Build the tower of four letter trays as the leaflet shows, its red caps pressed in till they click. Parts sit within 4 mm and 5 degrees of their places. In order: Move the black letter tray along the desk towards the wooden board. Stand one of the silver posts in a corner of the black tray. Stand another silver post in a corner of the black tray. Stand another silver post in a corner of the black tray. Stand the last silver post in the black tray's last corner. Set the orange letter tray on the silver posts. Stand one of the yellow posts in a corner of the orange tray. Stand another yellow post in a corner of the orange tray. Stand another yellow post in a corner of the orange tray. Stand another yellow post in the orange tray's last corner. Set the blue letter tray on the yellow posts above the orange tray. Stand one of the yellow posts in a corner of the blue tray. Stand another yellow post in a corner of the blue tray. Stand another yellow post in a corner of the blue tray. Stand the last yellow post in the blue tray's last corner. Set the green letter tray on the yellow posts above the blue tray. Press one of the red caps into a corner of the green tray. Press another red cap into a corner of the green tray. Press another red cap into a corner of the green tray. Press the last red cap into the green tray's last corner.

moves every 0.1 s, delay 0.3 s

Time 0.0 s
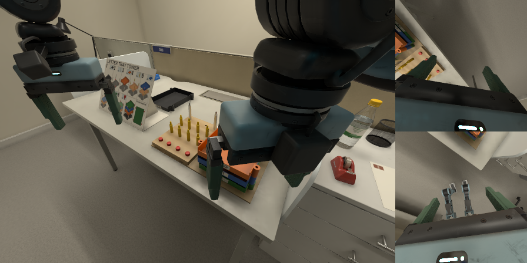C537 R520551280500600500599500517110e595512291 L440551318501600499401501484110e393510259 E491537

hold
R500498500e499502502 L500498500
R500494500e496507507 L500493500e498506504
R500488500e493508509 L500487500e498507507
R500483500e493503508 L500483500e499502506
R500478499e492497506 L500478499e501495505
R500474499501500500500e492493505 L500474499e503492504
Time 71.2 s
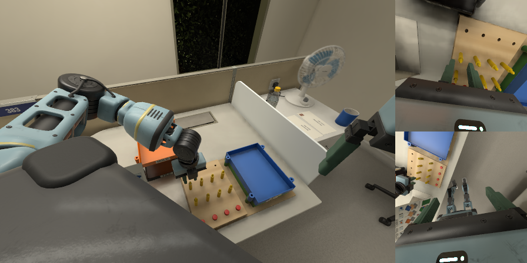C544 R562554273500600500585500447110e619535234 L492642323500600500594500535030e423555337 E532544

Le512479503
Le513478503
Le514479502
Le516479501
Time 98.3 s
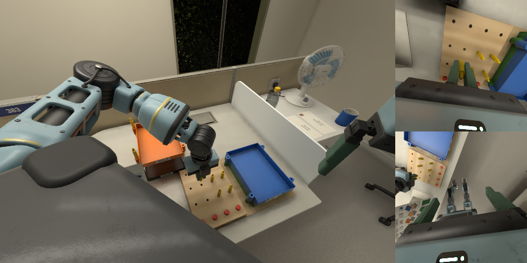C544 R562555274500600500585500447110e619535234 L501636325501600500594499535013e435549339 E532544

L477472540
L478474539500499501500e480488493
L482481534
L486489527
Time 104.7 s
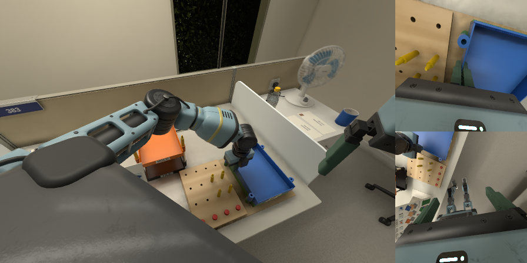C544 R562555274500600500585500447110e619535234 L541655343500600500594500534003e474564332 E532544

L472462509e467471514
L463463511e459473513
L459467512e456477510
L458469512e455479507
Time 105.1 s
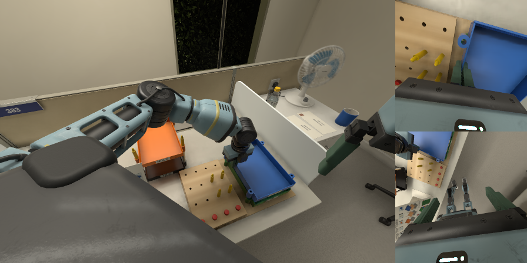C544 R562555274500600500585500447110e619535234 L537646344500600500594500534003e469557335 E532544

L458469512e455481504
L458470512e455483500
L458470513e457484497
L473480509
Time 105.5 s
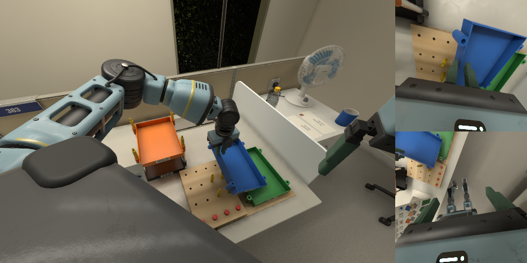C544 R562555273500600500585500447110e619535234 L521630349500600500594500534012e450546339 E532544

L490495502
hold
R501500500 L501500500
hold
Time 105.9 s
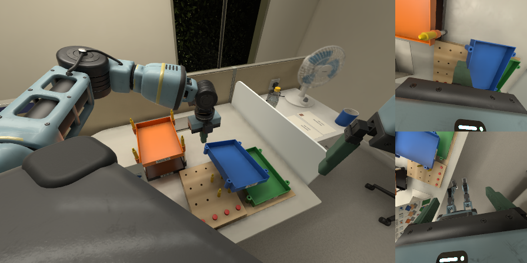C544 R562555274500600500585500447110e619535234 L505619354501600500594499534000e433540339 E532544

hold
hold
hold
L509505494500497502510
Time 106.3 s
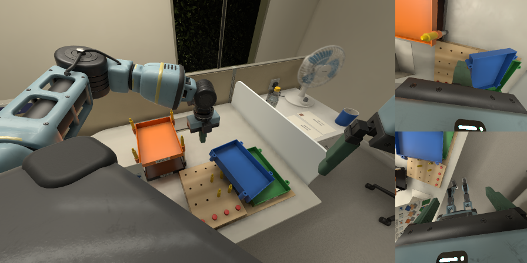C544 R562555274500600500585500447110e619535234 L504619354500600500594500534000e433540339 E532544

L518510487501493504500
L527515481502490506500
L532518478502489507507
L535519475501488507500e552507497
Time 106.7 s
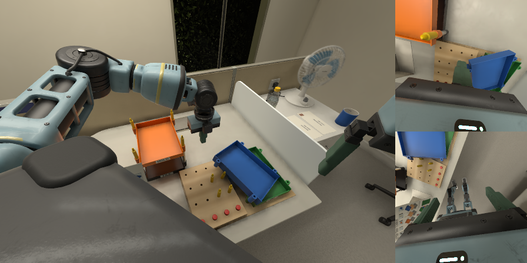C544 R562555274500600500585500447110e619535234 L506619353499600500593501536003e435540339 E532544

L536519475501487507507e554508493
R500500500 L535519475502487508500
L534518475502488508504
L528515478501490506500
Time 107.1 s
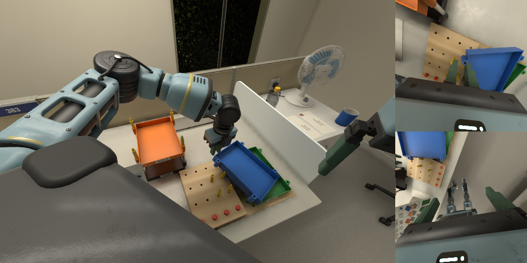C544 R562555273500600500585500447110e619535234 L519627343489599501586509551017e454543339 E532544

L521511484501492504500
L511506492
L504502497500499500500
hold
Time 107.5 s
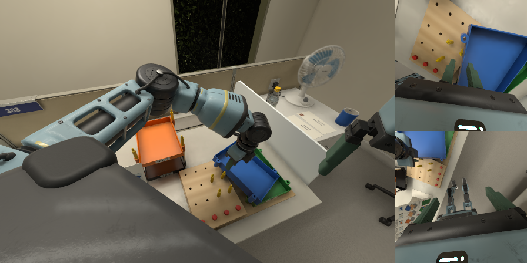C544 R562554273500600500585500447110e619535234 L533634333477597500574517565028e475549333 E532544

L500500500500500500500
L499503500500500500495
L496514502499500500500
L494526503499500500494e500513499
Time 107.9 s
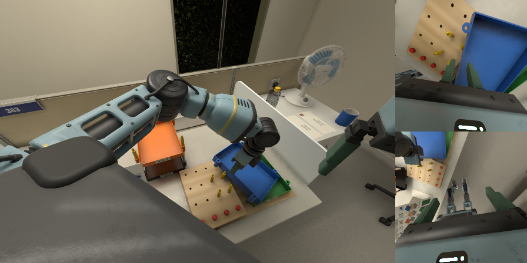C544 R562554273500600500585500447110e619535234 L536636331476597500571518568028e480551331 E532544

L493529502e501514498
L494524501
L496514500
L498505500
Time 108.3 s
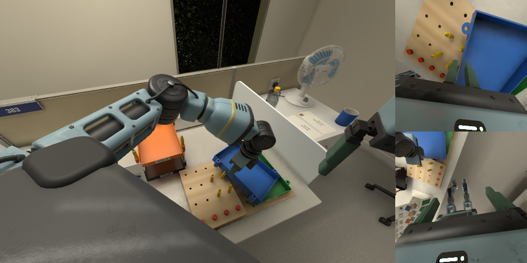C544 R562554273500600500585500447110e619535234 L535642331475597499571519568018e479555331 E532544

L500500500
hold
hold
hold
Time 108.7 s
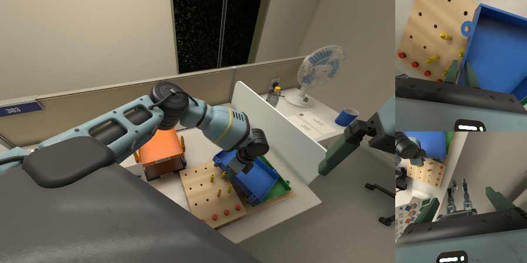C544 R562555274500600500585500447110e619535234 L533649331475597499571519568018e479558331 E532544

L500500500500500500482
hold
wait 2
L501495500
L503487500
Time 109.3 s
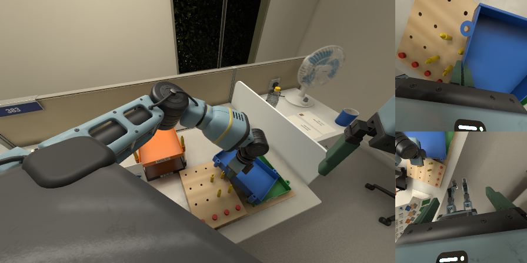C544 R562555274500600500585500447110e619535234 L533649331475597499571519568002e479558331 E532544

L504480501
L504478500
L499478501500501499500
L490477505500502499500e486482508
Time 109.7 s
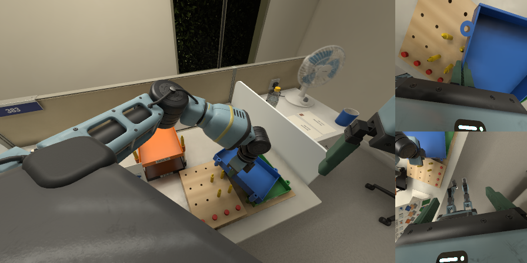C544 R562555273500600500585500447110e619535234 L534645331475597498571519568003e479557331 E532544

L479474510500502498500e474478512
L469471513500503497500e462476514
L463468515500504497500e455476513
L461468515499504497500e453477510
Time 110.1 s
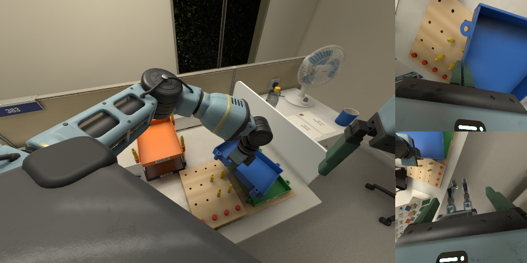C544 R562555273500600500585500447110e619535234 L531635333476597499572519567003e476551333 E532544

L460469516499504497500e452480506
L459471517500505498500e451483503
L459474517500505497500e450486500
L456479517500504497500e449490497
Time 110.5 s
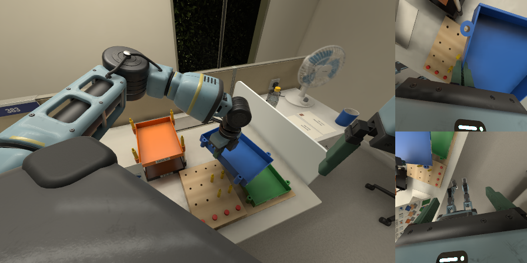C544 R562555273500600500585500447110e619535234 L515622339480598499577516562003e457540338 E532544

L455481519500504497500e447493493
L453487519500505497500e448499490
L452493519499505497500e450503488
L452495519499505496500e451505485
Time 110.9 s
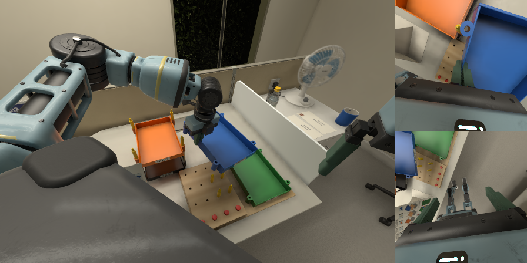C544 R562554273500600500585500447110e619535234 L496611347485599500582513556003e435534338 E532544

L452496519500505496500e452507482
L452495519500505496500e456508480
L451498519500505497500e460510479
L451499520500505497500e463512478
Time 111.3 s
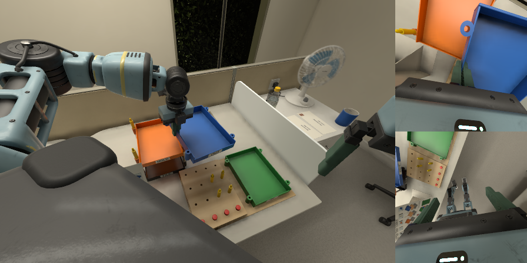C544 R562555273500600500585500447110e619535234 L475608355490599500587509549003e413535333 E532544

L452500519500506496500e469511479
L452501518499506496500
L457500517500504497500
L464501513500503498500
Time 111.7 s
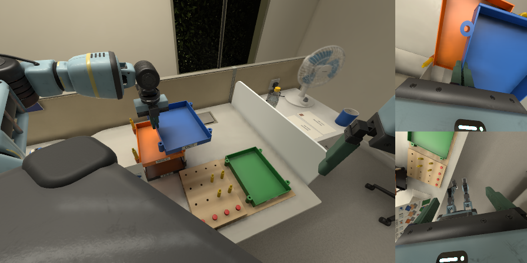C544 R562555274500600500585500447110e619535234 L454608363495600500591505541003e395539324 E532544

L477500509500503498500
L490499504
hold
hold
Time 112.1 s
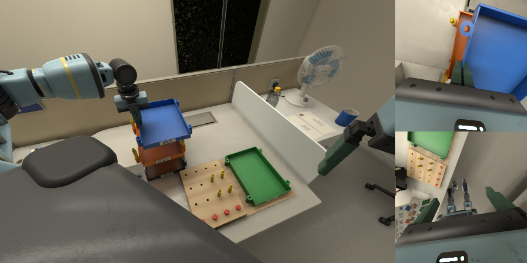C544 R562555274500600500585500447110e619535234 L437608370499600500594501535003e385544316 E532544

hold
hold
L493501498500500498500
L487504495
L487507495501499498500
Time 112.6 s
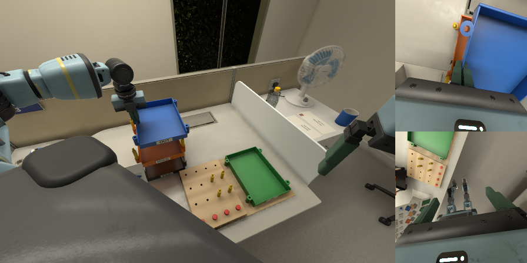C544 R562555274500600500585500447110e619535234 L435608371499600500594501534003e384544315 E532544

L492508497
L497509498500500499500
L500510499
L500511500
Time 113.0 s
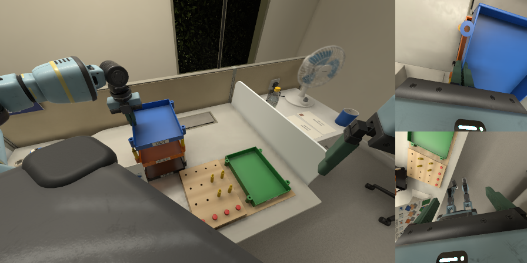C544 R562555274500600500585500447110e619535234 L432610370501600500594499535003e381546312 E532544

L500511500
L500507500
hold
hold
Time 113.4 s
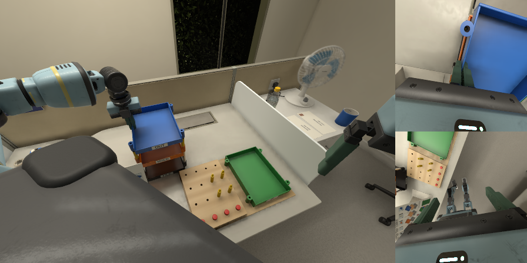C544 R562555274500600500585500447110e619535234 L430615369501600500594499535003e380547311 E532544

hold
L501502500501500500513
hold
hold
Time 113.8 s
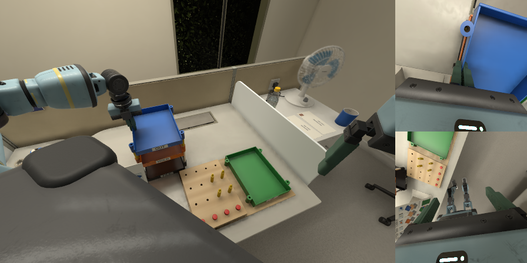C544 R562555274500600500585500447110e619535234 L430616369501600500594499535003e381547312 E532544

hold
L500493500500500499505
L500481500
L502469499500500500509
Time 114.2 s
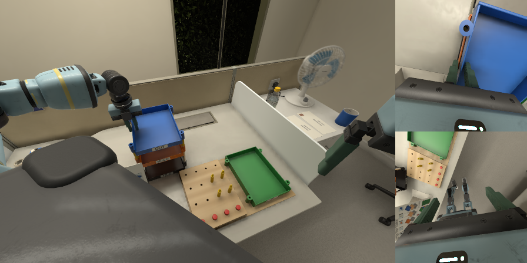C544 R562555274500600500585500447110e619535234 L430617369501600500594499535016e381547312 E532544

L507461496
L520466491
L536484485
L546497481e515489516
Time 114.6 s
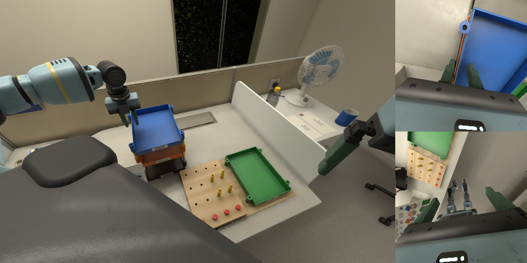C544 R562555274500600500585500447110e619535234 L431609369502600500594498535030e380547311 E532544

L549501479e519487518
L550499479e522487519
L549500478500499500500e525488520
L549500478e530487521
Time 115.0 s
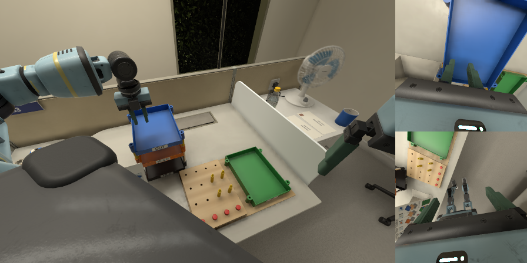C544 R562555274500600500585500447110e619535234 L447601362501600500594499535030e384543315 E532544

L549501478500500500500
L549500479
L549500479
L545509480e540492517
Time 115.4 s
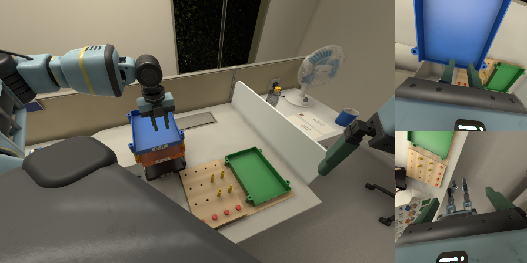C544 R562555274500600500585500447110e619535234 L469600352501600500594499535030e395537324 E532544

L540523482
L535535485
L532540487
L531540487
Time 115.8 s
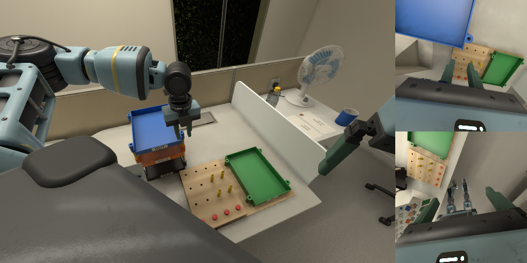C544 R562555274500600500585500447110e619535234 L489603343500600500594500535030e412533332 E532544

L531540487e539515508
L531541487e541516506
L531541487501500500500
L524539489
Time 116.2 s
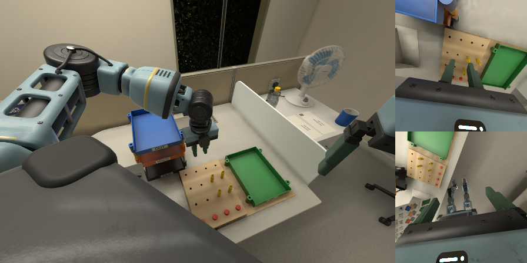C544 R562555274500600500585500447110e619535234 L503621337500600500594500535030e429539338 E532544

L513534495
L504524499
L501511500
hold
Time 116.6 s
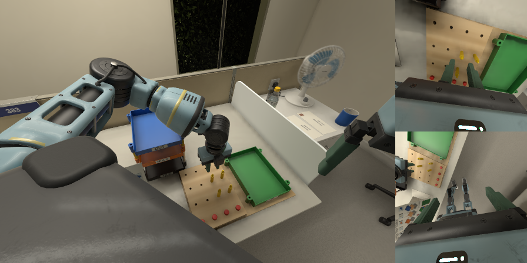C544 R562555274500600500585500447110e619535234 L514638332500600500594500535030e445547340 E532544

L500499500
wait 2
L499514500
L499528500
L500534500e509518498
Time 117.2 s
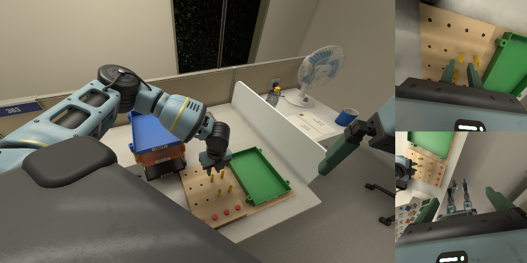C544 R562555274500600500585500447110e619535234 L515642331500600500594500535030e448551340 E532544

L501531500e509515498
L500521500
L500509500
L500502501
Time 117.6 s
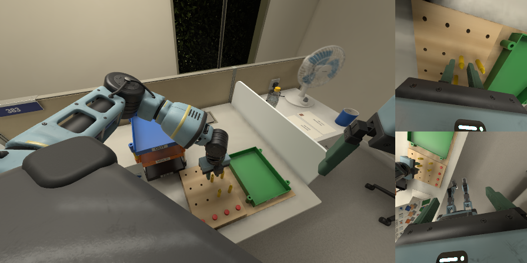C544 R562555274500600500585500447110e619535234 L515652331500600500593500536030e450556339 E532544

hold
hold
L500500500500500500470
hold
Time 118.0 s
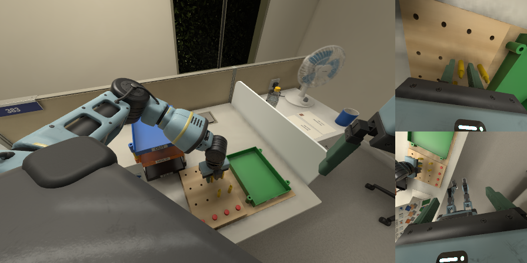C544 R562554273500600500585500447110e619535234 L515658331500600500593500535030e452560338 E532544

hold
hold
L500498500
L500489500
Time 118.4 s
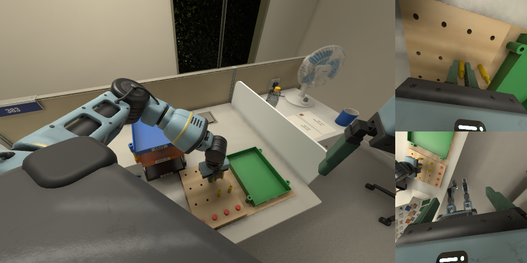C544 R562555273500600500585500447110e619535234 L515658331500600500593500535013e452560338 E532544

L499478500
L495466502
L490457505
L484453509e474470501
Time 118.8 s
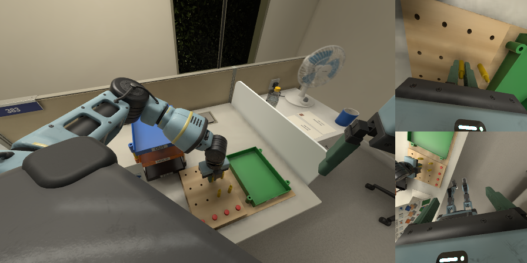C544 R562555273500600500585500447110e619535234 L515657331500600500594500535013e451558339 E532544

L478454512e470470499
L475454514e466474497
L473456514e464478495
L473455515e465480493
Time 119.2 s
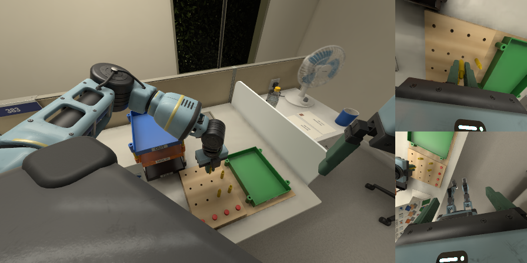C544 R562555274500600500585500447110e619535234 L511639334501600501593499535013e442548340 E532544

L473455516e466482491
L471458516e468486490
L469460518e467488488
L464468520499500501500e467494487
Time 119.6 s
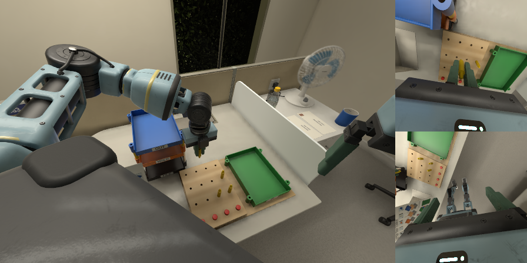C544 R562555274500600500585500447110e619535234 L500619340501600501594499535013e427538338 E532544

L459474524e465499485
L455487526e467505485
L454494527e468507484
L453498527e471509484
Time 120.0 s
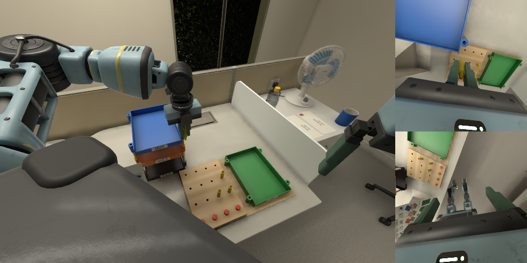C544 R562554273500600500585500447110e619535234 L486601348501600500594499535013e411533332 E532544

L453499527e475510485
L453499527e480509487
L453500527e482507487
L453500527
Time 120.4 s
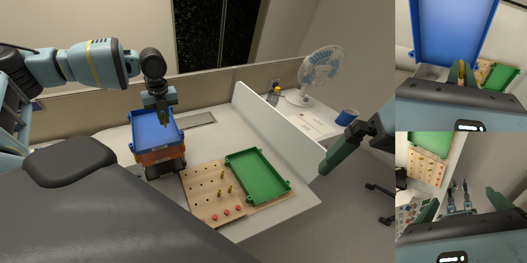C544 R562555273500600500585500447110e619535234 L468597358501600500594499535013e397536325 E532544

L453499527500500500500
L453500526
L455500526
L462500522
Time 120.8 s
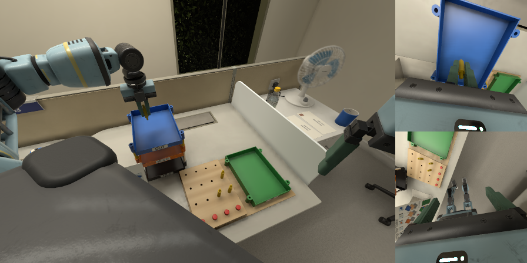C544 R562555274500600500585500447110e619535234 L445597372501600500594499535013e389540319 E532544

L471499517500500501500
L484499509
hold
hold
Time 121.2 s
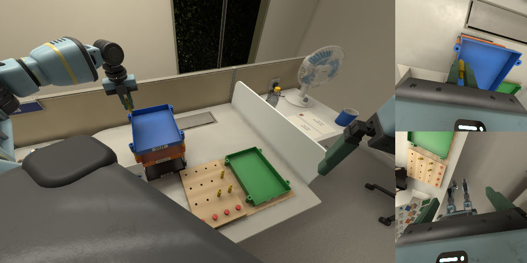C544 R562555274500600500585500447110e619535234 L426597383501600500594499535013e386542317 E532544

L501500500
hold
hold
L501510501
